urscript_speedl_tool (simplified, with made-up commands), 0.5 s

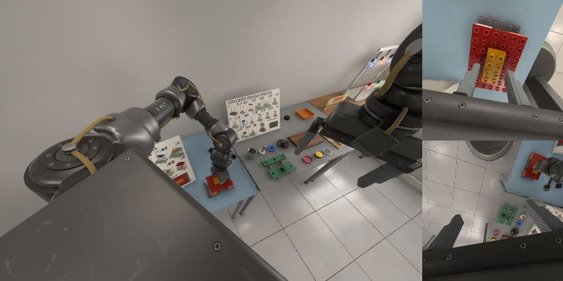R 247 256 151, 0 100 0, -78 0 62, 110. L 43 695 328, 0 100 0, 37 0 -93, 44. Base. Camera 806, 0 77 64, 100 0 0

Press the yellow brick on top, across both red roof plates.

right: speedl(in_tool([0.000, 0.000, 0.000, 0.00, 0.00, 0.00]), a=5)
right: rq_move(0)
left: speedl(in_tool([0.000, 0.001, -0.142, 0.00, 0.00, 0.00]), a=5)
left: rq_move(94)
set_base([0.000, 0.000, 0.000])
